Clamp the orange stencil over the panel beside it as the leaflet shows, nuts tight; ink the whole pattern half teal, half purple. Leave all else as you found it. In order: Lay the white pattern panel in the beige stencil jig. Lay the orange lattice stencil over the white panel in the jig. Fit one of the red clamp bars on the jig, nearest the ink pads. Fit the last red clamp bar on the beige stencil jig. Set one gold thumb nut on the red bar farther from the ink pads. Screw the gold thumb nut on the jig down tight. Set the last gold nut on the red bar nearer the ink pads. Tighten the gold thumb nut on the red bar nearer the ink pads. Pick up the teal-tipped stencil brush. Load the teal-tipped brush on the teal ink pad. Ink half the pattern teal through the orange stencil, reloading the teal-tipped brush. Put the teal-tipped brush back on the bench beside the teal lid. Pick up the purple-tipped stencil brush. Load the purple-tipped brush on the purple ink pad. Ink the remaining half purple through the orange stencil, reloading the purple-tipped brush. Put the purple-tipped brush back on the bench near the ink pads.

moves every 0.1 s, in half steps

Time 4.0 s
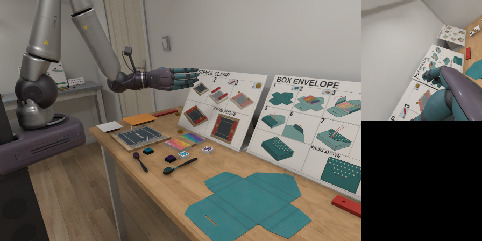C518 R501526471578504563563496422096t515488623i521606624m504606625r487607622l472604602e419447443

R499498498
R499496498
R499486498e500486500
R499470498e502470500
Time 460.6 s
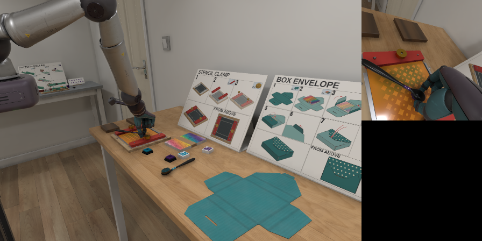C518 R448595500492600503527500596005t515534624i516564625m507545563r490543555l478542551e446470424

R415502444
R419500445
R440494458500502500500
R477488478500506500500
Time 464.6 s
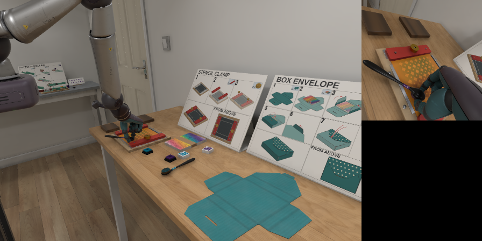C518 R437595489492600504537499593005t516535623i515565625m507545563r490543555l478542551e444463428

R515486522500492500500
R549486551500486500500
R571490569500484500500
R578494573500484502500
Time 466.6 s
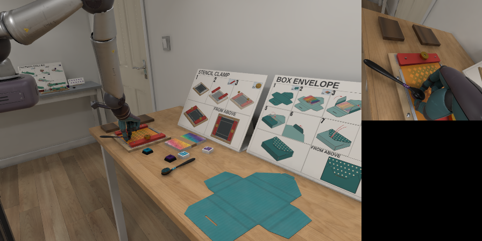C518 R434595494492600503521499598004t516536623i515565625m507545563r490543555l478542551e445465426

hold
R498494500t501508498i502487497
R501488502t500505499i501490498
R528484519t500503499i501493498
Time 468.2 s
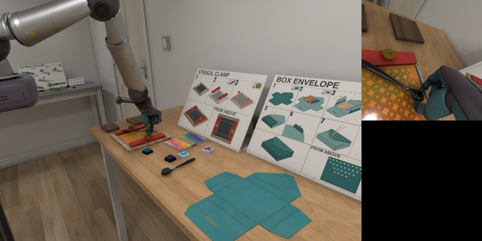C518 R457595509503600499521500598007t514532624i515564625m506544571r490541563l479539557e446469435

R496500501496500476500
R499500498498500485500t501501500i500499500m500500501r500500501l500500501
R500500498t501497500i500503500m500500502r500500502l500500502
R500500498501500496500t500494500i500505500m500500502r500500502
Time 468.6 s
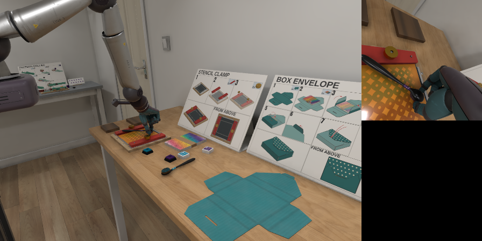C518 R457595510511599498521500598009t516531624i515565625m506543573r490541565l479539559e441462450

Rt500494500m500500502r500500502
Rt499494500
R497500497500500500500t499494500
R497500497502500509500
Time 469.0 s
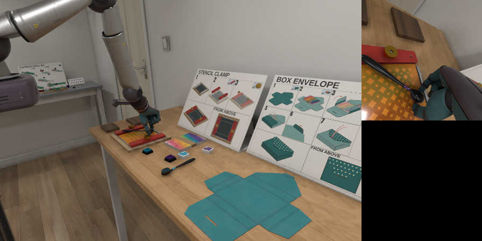C518 R457595510512599498521500598015t515526624i515568625m506543574r490540566l479539559e441462451

R497500497504500517500t500495501
R499500496507500531500
R503500497507500537500t501499501i500499500r500500499
R508498494508500535500t503500500m500500499
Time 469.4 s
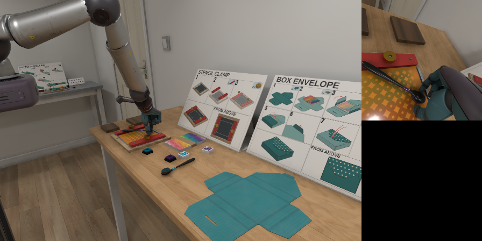C518 R456595510494600501521501598016t511525624i515568625m506543574r490541566l479539559e447473429

R508498494509502529500t504500500l500500499
R503496497507500520500t503500500i500499500r500500499
Rm500500499
R500498500501500502500
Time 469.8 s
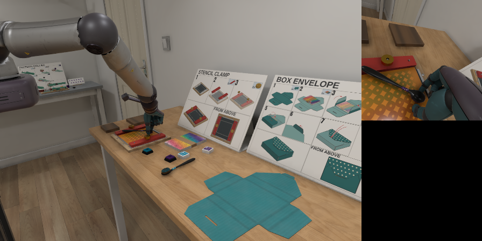C518 R457595509483598504521500598015t515525624i515567625m506544573r490540565l478539558e447490412

Rt500503500i500496500m500500501r500500501l501500501
hold
R498498500t500503500i500496500
Rt500503500i500495500
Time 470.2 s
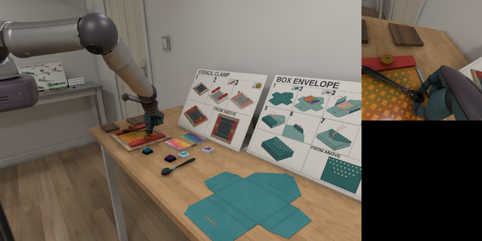C518 R457595509483599504521500598010t515528624i515563625m506543574r490540566l479539559e447490412

hold
Rt500500501i500499500
Ri500499499
Rm500500499r500500499l500500499
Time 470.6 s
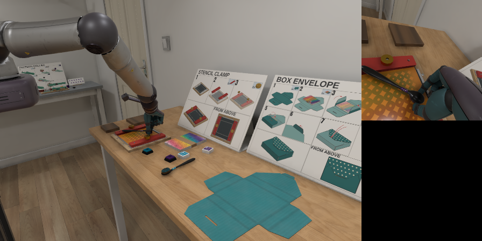C518 R457595509483599504521500598010t515528625i515561625m506544574r490540566l479539559e447490412

R498496500t500503499i500498500
R496486499501500504500
R496472501502500509500m500500499
R492450500504500516500
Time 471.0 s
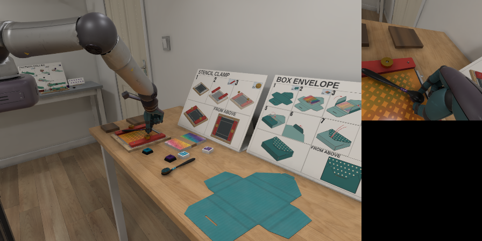C518 R457592510480598505521500598009t515529624i515562626m507544573r490540565l479539558e447490410

R489430501505500522500
R483420502507500531500r500500499
R479420503507500537500
R474430504510500542500
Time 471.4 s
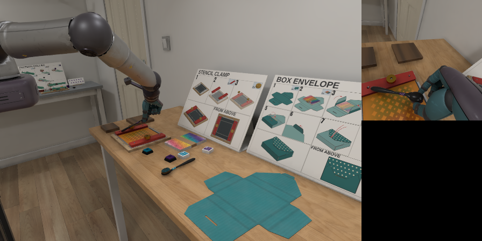C518 R453579510463592508521500598008t515529624i515561626m507544572r490540564l479539558e445491404

R472438505510500542500e491538477
R474454504508500535500e492536482
R481466503506500526500e496528493
R487480501
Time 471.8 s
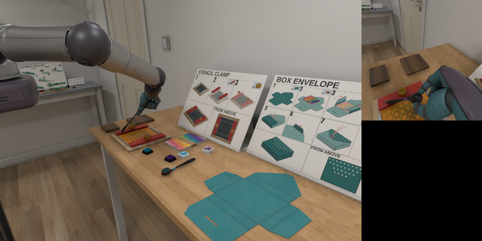C518 R449570511445583512521500598008t515529624i515561626m507544572r490540564l479539558e444496401

hold
hold
hold
Rt501503500i501496499
Rt501504499i501495498m500500498r500500499l500500498
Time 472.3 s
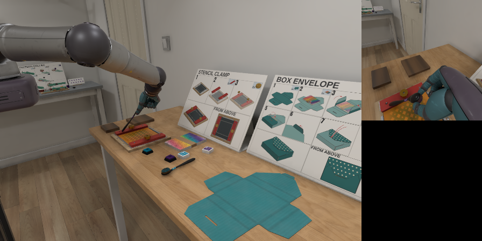C518 R448570511444582513521500598008t515530624i515561626m507544572r490540564l479539558e444497401

R498492500499500498500t501505499m500500497r500501498
R496482501498500491500m500500497r500501498
R491462502496500483500i500496499r500501498l500501498
R485444500494500474500
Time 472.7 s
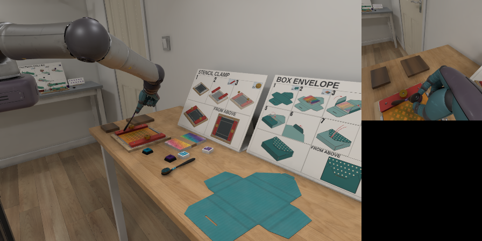C518 R448567511448584512521500598007t515530624i516560625m507544569r490541562l478539556e444493400

R478434497494500467500m500500499
R471434493493500463500
R462446488491500461500
R459460483492500465500
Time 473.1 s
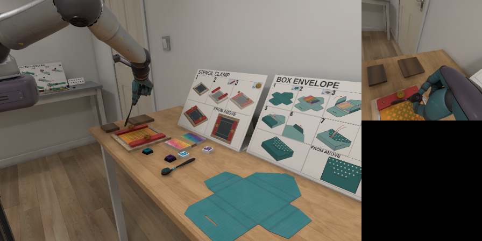C518 R445557510467594508522500598007t515530624i516560625m507544569r490541561l478540555e442470401

R463476482494498474500
R473488485496498483500
R484496490
hold
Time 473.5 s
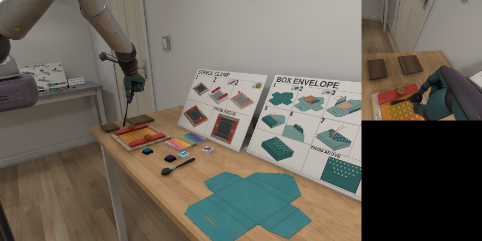C518 R440554508479598505521500598007t515530624i516560625m507544569r490541561l478540555e438455405

hold
hold
R501500490500504498500
R503500480499508496500
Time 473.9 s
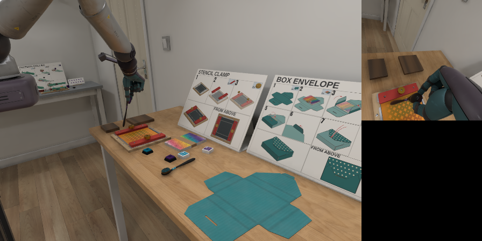C518 R440554507480598505521500598007t515530624i516560625m507544569r490541561l478540555e437454405

R508498461498516491500
R511498441495522488500
R516500421494528484500
R519500410490532481500
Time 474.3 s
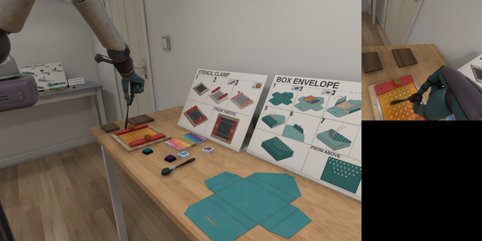C518 R442555498487599504533500595007t515530624i516560625m507544569r490541561l478540555e431441407

R521500402491536479500
R523496401488538481500
R525496399486538480500
R528496398486538480500
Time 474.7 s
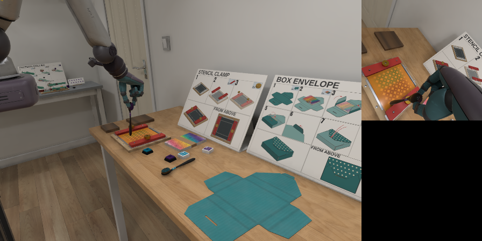C518 R447555481498600500553501585007t515530624i516560625m507544569r490541561l478540555e417423424

R528496398485538480500
R526498397484538482500t500506499i501495499m500500499r500500499
R526498397484538482500t500507499i501494499m500500498r500500498l501500499
R524500397482538483500t500508498i501493498
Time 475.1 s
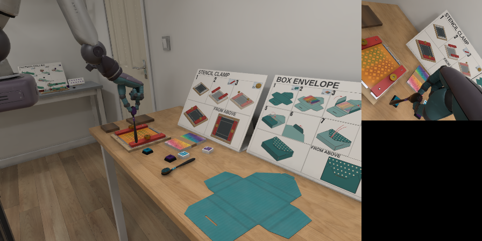C518 R452554463509599491571500571007t515530624i516560626m507544568r490541560l478540555e410418435

R525500399481538485500i501492498m500500498r500501498l500501498
R524500403481536485500t501508498m500500498
R523502409481534487500r500501498
R519502418482530489500
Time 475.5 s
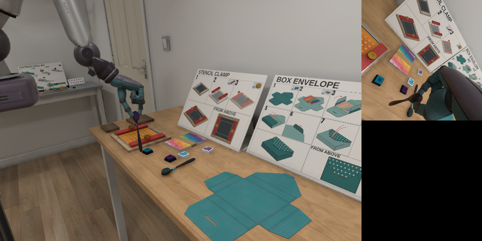C518 R457554446514596478585500553006t515531624i516560626m507544565r490542558l478541553e409418442

R514502437487524493500
R508502459491516496500
R503500478t501506499i501495499
Rt501505499m500500501r500499501l501499501
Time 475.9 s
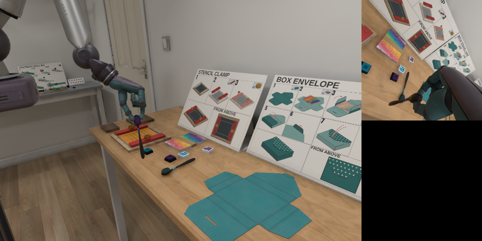C518 R459555437515594470590500544007t515531624i516560626m507544565r490543558l478541553e410419445

Rm500500502r500499502
hold
Rl500500501
R498500500
R498506500497500497500
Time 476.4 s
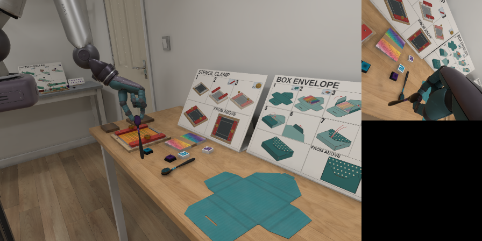C518 R459554437515594469590500543007t515531624i516561626m507544567r490542560l479540554e410419445

R498512501491500496500
R495524505482500491500
R494536509472500487500
R493548511467500485500
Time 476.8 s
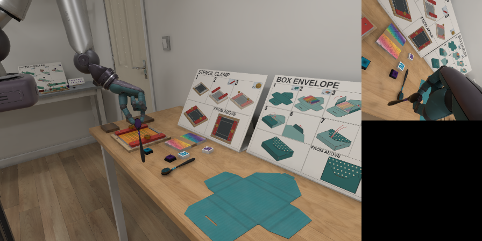C518 R459558437519590461590500543007t515531624i516561626m507544567r490542560l479540554e413424456

R492556515467500483500
R486562521474500487500
R482564529482500491500
R478564540
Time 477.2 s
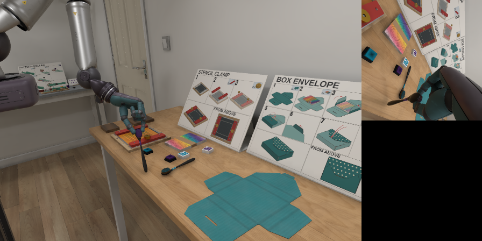C518 R458568440525581447590500543007t515531624i516561626m507544567r490542560l479540554e416440476

R476562547
R475562549502500500500
R475562549504500501500
R476564546506500501500
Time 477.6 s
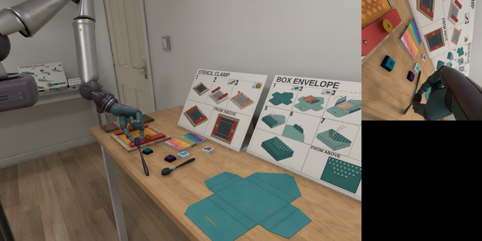C518 R454579449525580446590500543007t515531624i516560626m507544567r490542560l479540554e415451486

R479568544506500501500
R481568536
R485566527
R489556518502500500500
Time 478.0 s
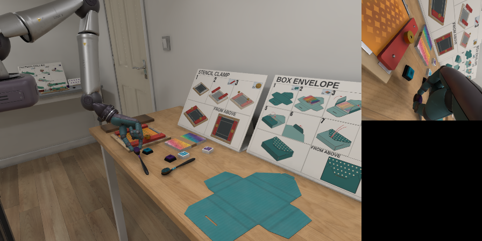C518 R450591456525582448590500543007t515531624i516560626m507544567r490542560l479540554e415463492

R493546511
R497530503
R498516500
R500506498
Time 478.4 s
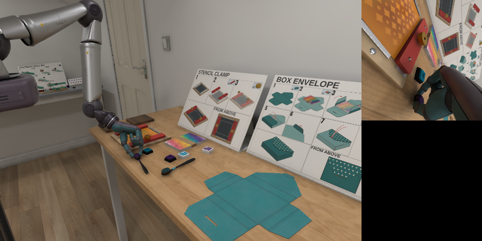C518 R450598457525582448590500543006t515531624i516560626m507544567r490542560l479540554e416469494

R499502498
hold
hold
Rt501506498i501494498
Rt501505499i501495499
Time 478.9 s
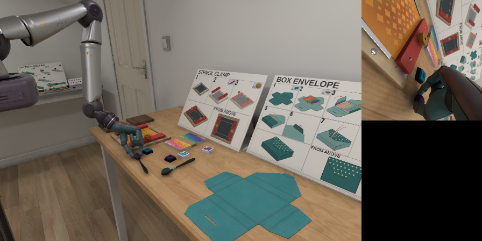C518 R450598458525582448590499543006t515531624i516560626m507544567r490542560l479540554e416469494

Rt500502500i500499500
Rt500499500i500501500
Rt500497500i499503500
Rt500495500i499505500
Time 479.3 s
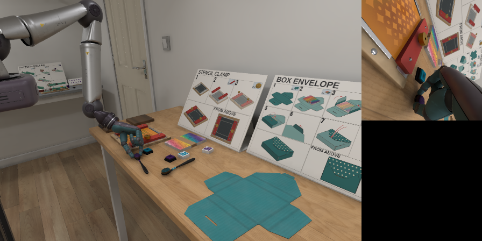C518 R450598458525582448590500543008t515529624i516561626m507544567r490542560l479540554e416470494

Rt500491500i499511499m500500502r500500502l500500502
Rt501496500i500508499m500499505r500498503l500499504
Ri500504500r500498503
Rt500501500r500499503
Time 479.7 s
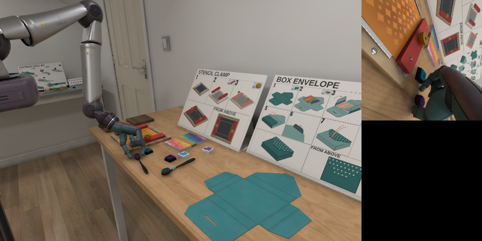C518 R450598457525582448590500543018t515524624i515570626m507543572r490540563l478539558e416470494

Rt500501500i500499500m499500502l500500502
Rm499500502r500500502
R500496498r500500502l501500501
R500490498
R499480496m500501501
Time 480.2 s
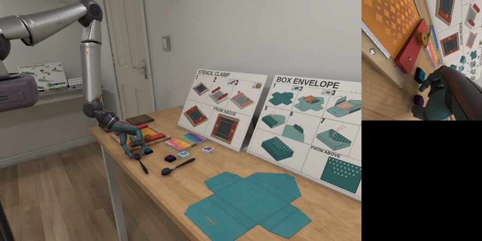C518 R450597457525582448590500543017t515524624i515569625m506543574r490540566l479539560e416469494

R500468494
R502450490
R505438487
R506434483
